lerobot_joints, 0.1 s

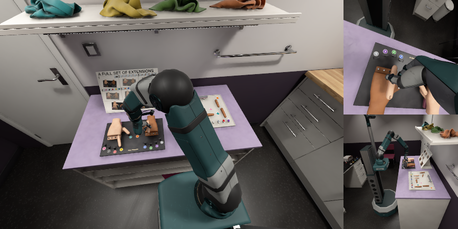R joints -36 33 106 39 -115, 471 258 104, 54 -28 -79, -69 39 -61, 0, tips 46 38 121, 21 50 122, 6 40 64. Torso joints 656. Base. Head -9 52. Camera 15 162 781, 61 -9 -78, -15 -99 0
{"j1.pos": -36.4, "j2.pos": 33.2, "j3.pos": 105.9, "j4.pos": 39.4, "j5.pos": -114.8, "grip.pos": 0, "thumb_x.pos": 46.4, "thumb_y.pos": 37.9, "thumb_z.pos": 121.0, "index_x.pos": 20.5, "index_y.pos": 49.6, "index_z.pos": 121.6, "middle_x.pos": 5.9, "middle_y.pos": 40.0, "middle_z.pos": 63.8, "t1.pos": 656.0, "forward.pos": 0.0, "left.pos": 0.0, "turn_left.pos": 0.0, "pan.pos": -8.6, "tilt.pos": 51.7}

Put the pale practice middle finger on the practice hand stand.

{"j1.pos": -44.4, "j2.pos": 37.4, "j3.pos": 98.4, "j4.pos": 42.4, "j5.pos": -105.4, "grip.pos": 0, "thumb_x.pos": 40.9, "thumb_y.pos": 42.0, "thumb_z.pos": 121.0, "index_x.pos": 20.5, "index_y.pos": 47.5, "index_z.pos": 120.6, "middle_x.pos": 5.8, "middle_y.pos": 40.2, "middle_z.pos": 64.1, "t1.pos": 656.0, "forward.pos": -0.1, "left.pos": 0.0, "turn_left.pos": 0.0, "pan.pos": -8.5, "tilt.pos": 51.6}
